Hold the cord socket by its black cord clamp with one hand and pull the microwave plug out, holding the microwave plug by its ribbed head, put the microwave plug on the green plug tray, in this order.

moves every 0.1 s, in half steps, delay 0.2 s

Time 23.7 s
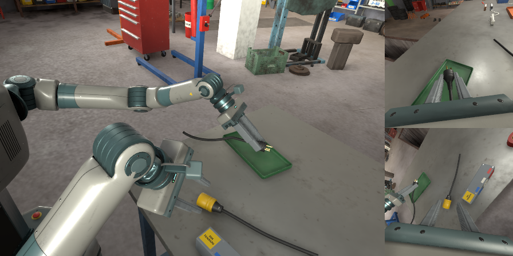C535 R508614340547580537469555422050e423613276 L563635414568564465454500411033e450628476

L497534503
L497534503
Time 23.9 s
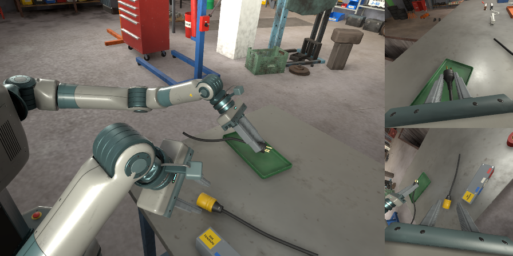C535 R508614340547580537469555422050e423613276 L563637413568564465454500411033e449629476

L499526501
L497516500
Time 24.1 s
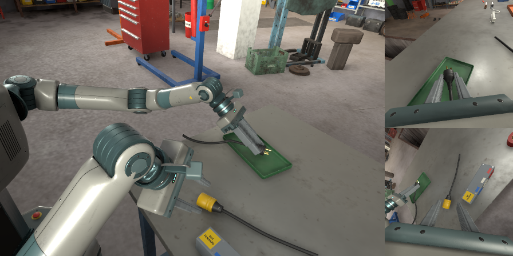C535 R508614340547580537469555422050e423613276 L563640414568564465454500411033e449631477

hold
hold
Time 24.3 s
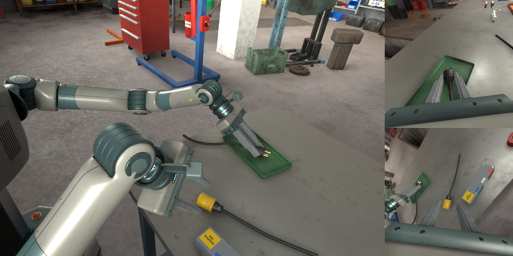C535 R508614340547580537469555422050e423613276 L563642414568564465454500411033e449632477

hold
hold
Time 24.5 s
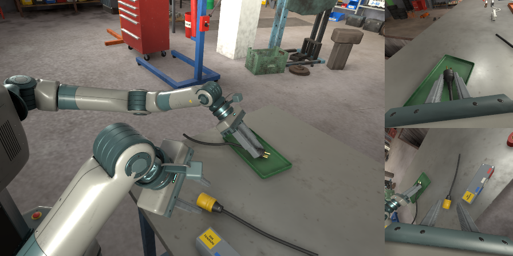C535 R508614340547580537469555422050e423613276 L563642414568564465454500411033e449632477

L499498501500500500532
hold
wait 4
